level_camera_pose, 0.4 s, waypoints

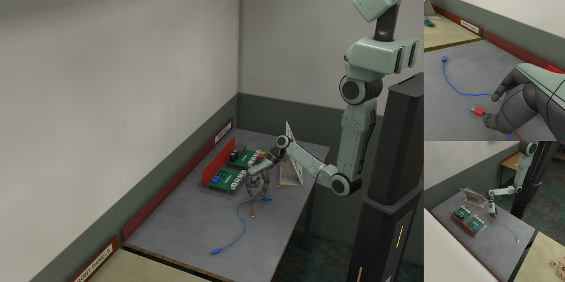R 198 1123 1561, -2 93 -37, -100 0 4, 17, tips 20 31 149, 20 82 150, 8 52 90, -13 48 79. Base. Camera 1221, 0 48 88, 100 1 0
R550781640498593463400500504017t500500500i500500500m500500500r500500500 B500500500

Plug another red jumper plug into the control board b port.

R550793640495588452401500511018t501500500i500499499
